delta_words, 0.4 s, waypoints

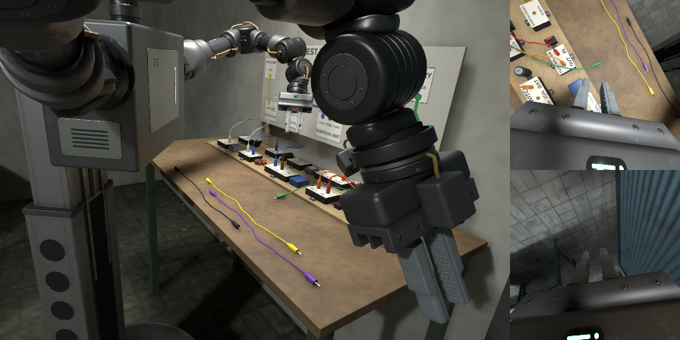R 181 192 236, 41 88 -24, 84 -25 49, 20. L 135 213 1028, -8 85 -52, -99 0 15, 21. Base. Camera 415, 2 33 94, 100 -6 0

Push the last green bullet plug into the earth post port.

R left 23 up 21 away 61 tipaway 25 cw 21 tipleft 5 L left 11 down 55 near 51 cw 31
